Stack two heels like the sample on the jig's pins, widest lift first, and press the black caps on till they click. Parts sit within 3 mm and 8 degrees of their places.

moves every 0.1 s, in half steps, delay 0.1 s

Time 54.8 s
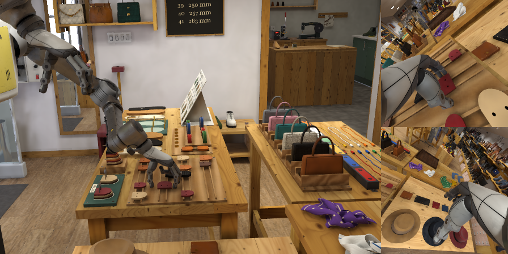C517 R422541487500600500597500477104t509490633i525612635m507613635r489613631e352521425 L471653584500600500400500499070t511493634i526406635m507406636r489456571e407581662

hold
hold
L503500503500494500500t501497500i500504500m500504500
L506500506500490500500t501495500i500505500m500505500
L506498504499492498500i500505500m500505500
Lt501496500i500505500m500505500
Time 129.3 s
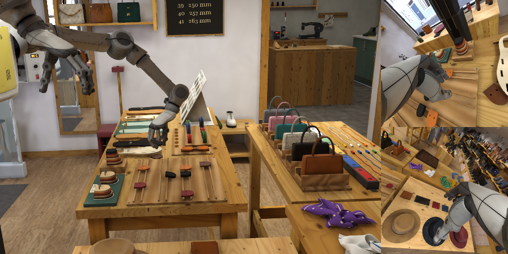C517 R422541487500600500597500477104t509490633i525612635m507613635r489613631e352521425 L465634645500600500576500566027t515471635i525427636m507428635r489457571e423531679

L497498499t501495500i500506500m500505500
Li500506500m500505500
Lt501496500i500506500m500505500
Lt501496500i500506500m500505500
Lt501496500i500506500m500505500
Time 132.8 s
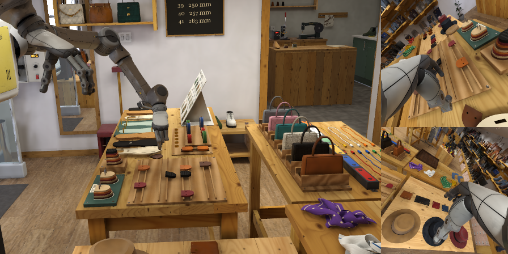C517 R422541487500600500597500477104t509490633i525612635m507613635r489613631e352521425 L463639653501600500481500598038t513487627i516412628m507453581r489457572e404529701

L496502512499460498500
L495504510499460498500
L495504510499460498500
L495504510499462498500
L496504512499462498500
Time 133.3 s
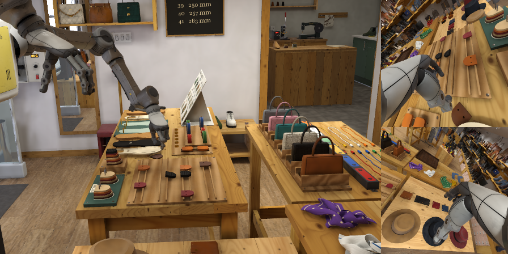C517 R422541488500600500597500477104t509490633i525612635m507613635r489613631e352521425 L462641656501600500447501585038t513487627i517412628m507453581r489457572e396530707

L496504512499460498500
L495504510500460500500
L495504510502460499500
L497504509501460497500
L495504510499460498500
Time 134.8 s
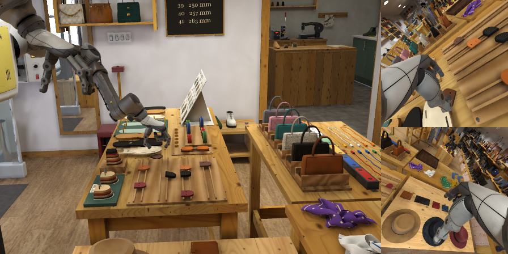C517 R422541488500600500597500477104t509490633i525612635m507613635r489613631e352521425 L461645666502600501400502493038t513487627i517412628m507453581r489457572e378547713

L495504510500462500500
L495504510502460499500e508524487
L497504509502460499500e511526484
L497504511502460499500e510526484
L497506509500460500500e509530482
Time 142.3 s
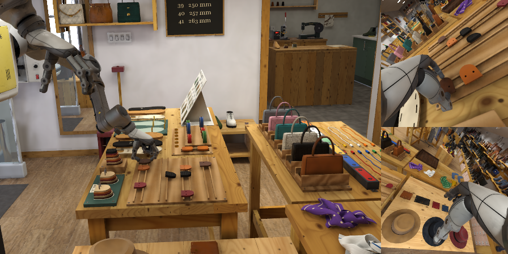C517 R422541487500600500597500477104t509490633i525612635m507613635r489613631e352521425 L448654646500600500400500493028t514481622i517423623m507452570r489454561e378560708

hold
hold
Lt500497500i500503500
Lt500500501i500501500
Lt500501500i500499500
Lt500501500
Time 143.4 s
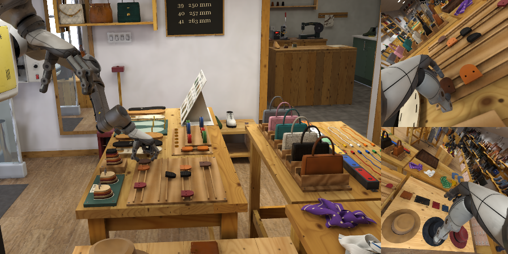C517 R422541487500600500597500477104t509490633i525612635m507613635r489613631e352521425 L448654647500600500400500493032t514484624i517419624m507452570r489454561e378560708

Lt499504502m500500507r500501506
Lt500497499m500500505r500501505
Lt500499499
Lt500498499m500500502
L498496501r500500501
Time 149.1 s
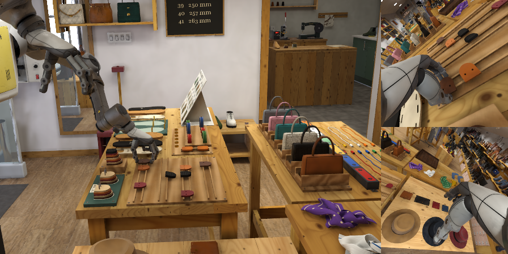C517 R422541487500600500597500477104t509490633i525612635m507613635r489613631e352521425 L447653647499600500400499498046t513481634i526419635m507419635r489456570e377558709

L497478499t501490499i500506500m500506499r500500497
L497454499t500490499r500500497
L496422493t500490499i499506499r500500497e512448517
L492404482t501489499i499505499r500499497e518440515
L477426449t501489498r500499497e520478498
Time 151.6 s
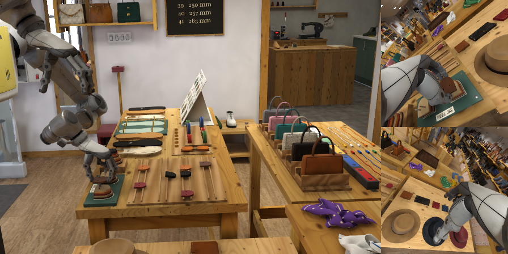C517 R422541487500600500597500477104t509490633i525612635m507613635r489613631e352521425 L417639571500600500400500498045t513481634i526420636m507419635r489454560e392595659

Lt500490499
Lt500490499
Lt500489499
Lt500489498
L499500504t500489498
Lt500489498
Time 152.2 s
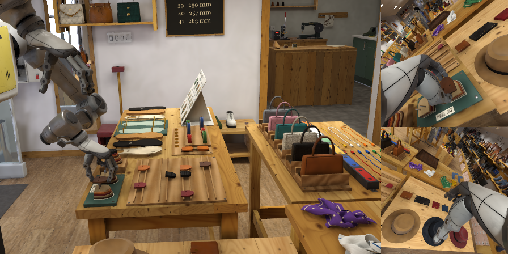C517 R422541487500600500597500477104t509490633i525612635m507613635r489613631e352521425 L416639571500600500400500497045t513481634i526420636m507419635r489454560e392595658

Lt500490499
Lt500490499
Lt500490499
Lt500489498
L499500503t500489498
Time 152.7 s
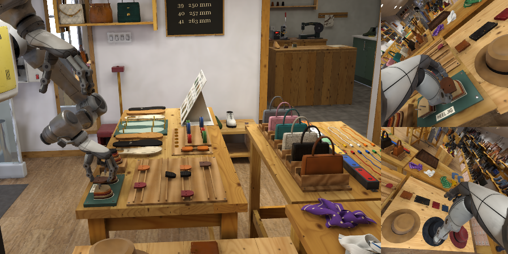C517 R422541487500600500597500477104t509490633i525612635m507613635r489613631e352521425 L417640571500600500400500497045t513481634i526420636m507419635r489454560e392595659

L498506501t500489498
L498512501t500490499
L499520503t500490499
L499528503t500490499
L499526503t500489498
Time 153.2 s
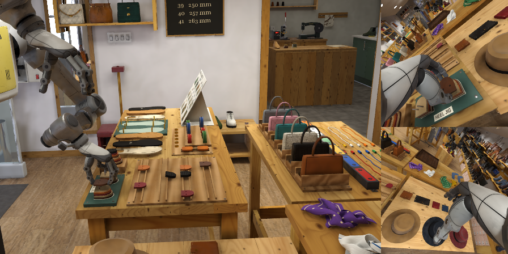C517 R422541487500600500597500477104t509490633i525612635m507613635r489613631e352521425 L417643571500600500400500497045t513481634i526420636m507419635r489454560e391596659

Lt500489498
Lt500489498
Lt500490499
L499500503t500490499
Lt500495499i500502499m500503499
L498500501t500499500i500499500m500500501
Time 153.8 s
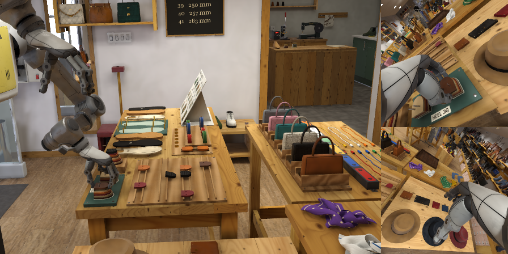C517 R422541487500600500597500477104t509490633i525612635m507613635r489613631e352521425 L417646571500600500400500497045t513481634i526420636m507419635r489454560e390596659

L498500501t500501500m500499500
L499502503
Lt500501500i500499500m500499499
Lm500499500
L498486501t499504500i500494500m500494500r500500501e510494499
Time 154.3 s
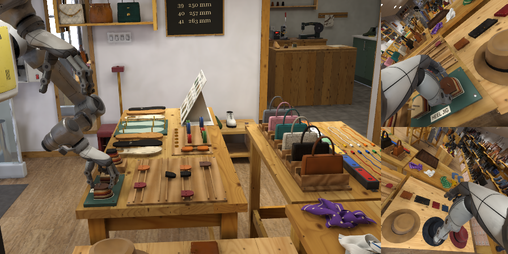C517 R422541487500600500597500477104t509490633i525612635m507613635r489613631e352521425 L417646571500600500400500497049t513483634i526418636m507418635r489454560e390597659

L498468501t499505500i500494500r500502505e515490499
L509450510t500503500r500501506e521484506
L528440522r500501506e527474518
L554450537t500499500r500501506
L576480551
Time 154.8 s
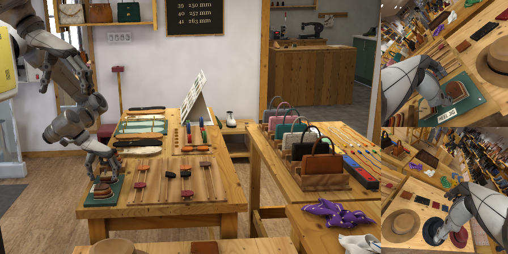C517 R422541487500600500597500477104t509490633i525612635m507613635r489613631e352521425 L419638573500600500400500497059t512487634i526412636m507412635r489455566e394593661

L587504560r500501503
L592510562e520450554
L592510562e521450550
L593510564e517454545
L590512563e513460538
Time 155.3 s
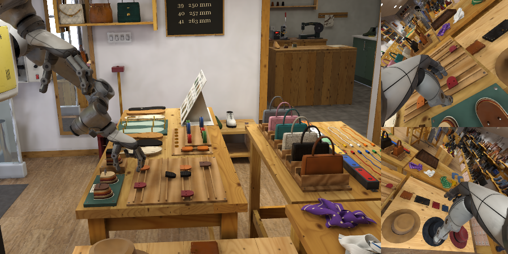C517 R422541487500600500597500477104t509490633i525612635m507613635r489613631e352521425 L442637587499600500400499497058t513486634i526412636m507412635r489457571e399582674

L592510562e512462530
L591512560e512464523
L592512562
L592512562
L591510560
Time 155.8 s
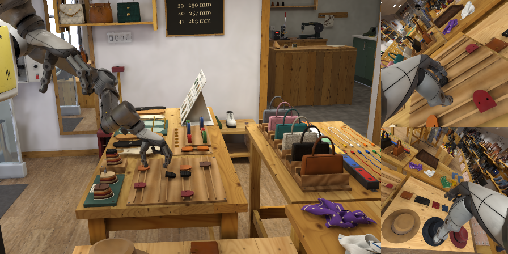C517 R422541487500600500597500477104t509490633i525612635m507613635r489613631e352521425 L466640603499600500400499497058t513486634i526412636m507412635r489457571e402572682

L590512561
L590512561e523478494
L591510560
L591510560
L590514561
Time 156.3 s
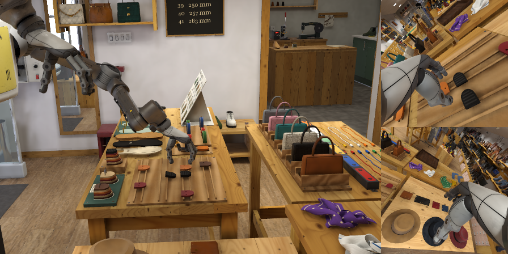C517 R422541487500600500597500477104t509490633i525612635m507613635r489613631e352521425 L490644619499600500400499497058t513486634i526412636m507412635r489457571e407566682

L589516559
L578518552
L559518539
L535516522
L511508509
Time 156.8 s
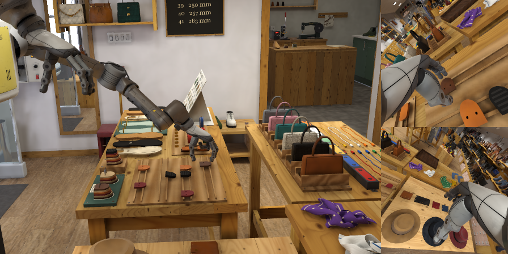C517 R422541487500600500597500477104t509490633i525612635m507613635r489613631e352521425 L512648634499600500400499497058t513486634i526412636m507412635r489457571e413564674

hold
hold
hold
hold
hold
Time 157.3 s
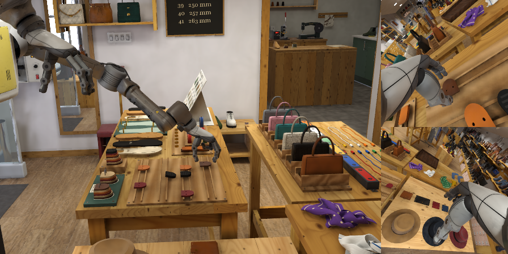C517 R422541487500600500597500477104t509490633i525612635m507613635r489613631e352521425 L513649635500600500400500497058t513486634i526412636m507412635r489457571e414565672

L497500497
hold
hold
hold
L496514499t501497500i500504500m500504500
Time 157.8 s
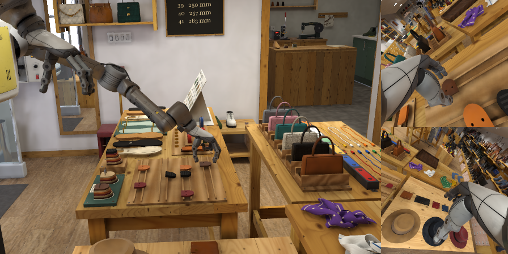C517 R422541487500600500597500477104t509490633i525612635m507613635r489613631e352521425 L514649634500600500400500497058t513486634i526412636m507412635r489457571e414565672

L496526499t501495500i500505500m500505500
L496522499i500505500m500505500
Lt501496500i500505500m500505500
Lt501496500i500505500m500505500
Lt500501500i500506500m500500499
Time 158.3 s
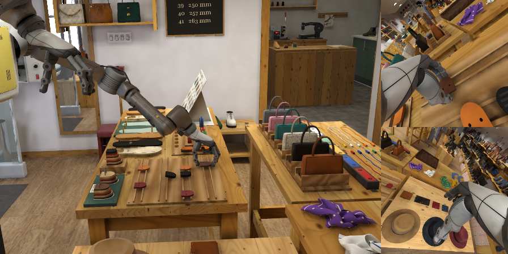C517 R422541487500600500597500477104t509490633i525612635m507613635r489613631e352521425 L513653634500600500400500497048t513482634i526418636m507417636r489457571e414568670

Lt500498500i500501500m500501500
Lt501492499i499502499m500503499r500500498
Lt501487498i499503499m500505499r500500497
L497496499t501489499i499504499r500500497
L497478499t501490499i499506499m500506499r500500497e508484504
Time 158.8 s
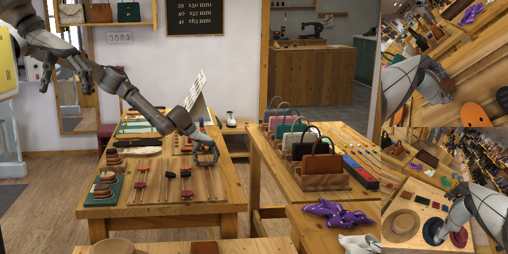C517 R422541487500600500597500477104t509490633i525612635m507613635r489613631e352521425 L513653634500600500400500497046t513481634i526420635m507419635r489457569e414568670

L496454499t500490499r500500497e508470518
L494422500t500490499r500500497e507456534
L482406496t501490499r500499497e502450544
L449424485t501489499r500499497e487462551
L413460474t501489498r500499497
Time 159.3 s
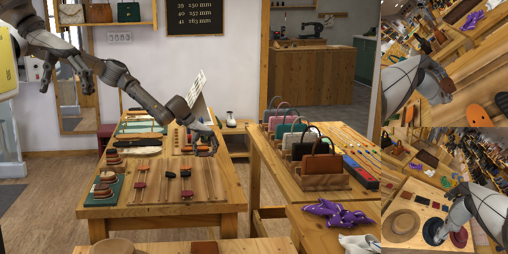C517 R422541487500600500597500477104t509490633i525612635m507613635r489613631e352521425 L512640634500600500400500496045t513481634i525420635m507419635r489456564e414559678

L392488466t500489498
L388496465t500489498r500499498
L388500465t500490499
L389502463t500489499r500498499e468510525
L389502463t500489499e471510522
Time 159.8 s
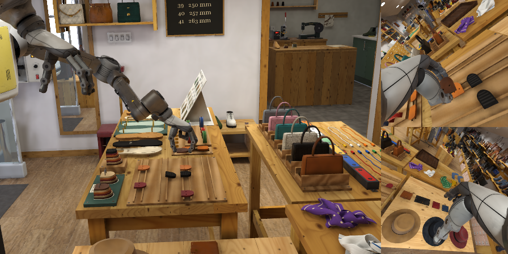C517 R422541487500600500597500477104t509490633i525612635m507613635r489613631e352521425 L487635626501600500400501496045t513481634i525420635m507419635r489455561e404559690

L388500465t500489498i500505499
L388500465t500489498
L388500465t500489498
L387500464t500489499e475528502
L387500464t500489499e476530497
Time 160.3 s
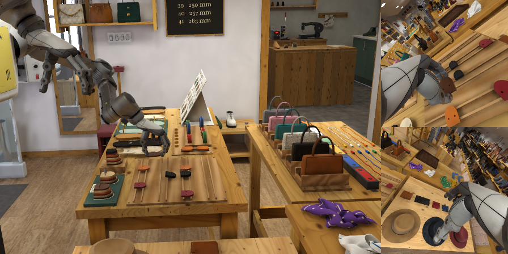C517 R422541487500600500597500477104t509490633i525612635m507613635r489613631e352521425 L459635617501600500400501496045t513481634i526420635m507419635r489453560e395564695

L389502463t500489499e475536494
L389502463t500489499i499504500e473544488
L389502465t500489498e472548484
L392506466t500489498e470550480
L406514470t500490498e472546478
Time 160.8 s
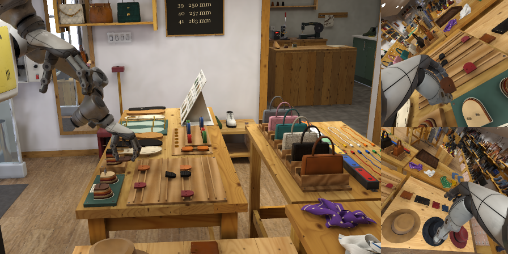C517 R422541487500600500597500477104t509490633i525612635m507613635r489613631e352521425 L431635607501600500400501497045t513481634i526420636m507419635r489453560e388574693

L429520477t500490498
L458520488t500490498
L480518496t500490498
L494510500t500490499
Lt500490499
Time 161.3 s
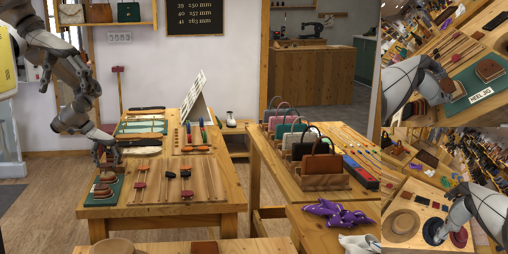C517 R422541487500600500597500477104t509490633i525612635m507613635r489613631e352521425 L415639602500600500400500497045t513481634i526420636m507419636r489453560e381583689

Lt500490499
L498498501t500489499
Lt500489499
Lt500490498
Lt500490498
L501498502t500490498
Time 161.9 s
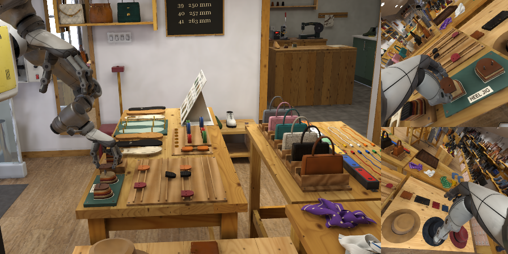C517 R422541487500600500597500477104t509490633i525612635m507613635r489613631e352521425 L415640602500600500400500497045t513481634i526420636m507419636r489453560e381583689

Lt500490499
Lt500490499
Lt500490499
Lt500490499
Lt500490499
L497502499t500489498
L497508499500502500500t500489498
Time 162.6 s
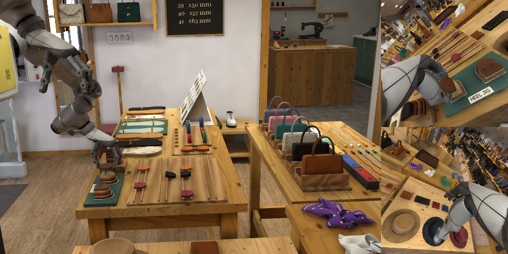C517 R422541487500600500597500477104t509490633i525612635m507613635r489613631e352521425 L416639602500600500400500497045t513481634i526420636m507419636r489453560e381583689

L498514501t500490498
L499520503t500490499
L498528501t500490499
L496526501t500490499
L496514501t500490499
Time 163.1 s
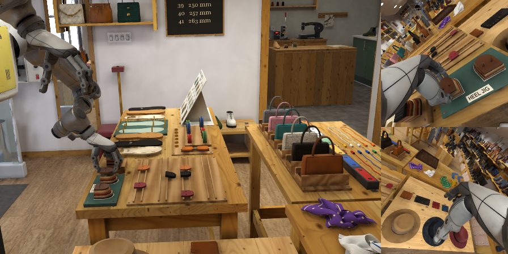C517 R422541487500600500597500477104t509490633i525612635m507613635r489613631e352521425 L416645602500600500400500497045t513481634i526420636m507419636r489453560e380584689

Lt500490499i500505499m499506498
Lt500490499
Lt500490498
Lt499490498
Lt499490498
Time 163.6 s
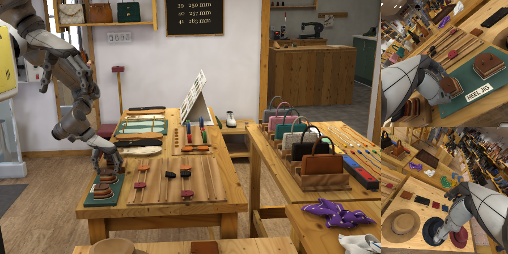C517 R422541487500600500597500477104t509490633i525612635m507613635r489613631e352521425 L416646602500600500400500498045t513481634i526420635m506419635r489453560e380584689

Lt499490499
Lt499490499
Lt499490499
Lt499492499i499504500m500505499
L498500501t500497500i500502500m500502500
Lt500501500i500500499m500499500
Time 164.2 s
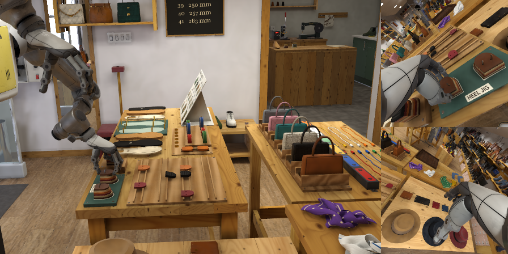C517 R422541487500600500597500477104t509490633i525612635m507613635r489613631e352521425 L416646602500600500400500498045t513481634i526420636m506419635r489453560e380584689

L498502501i500499500
Lt500501500i500499500m500499500
Li500499500m500499500
L498498501t500502500i500497500m500497500
L498482501t499505500i500493500m500494500r500501503e511492503
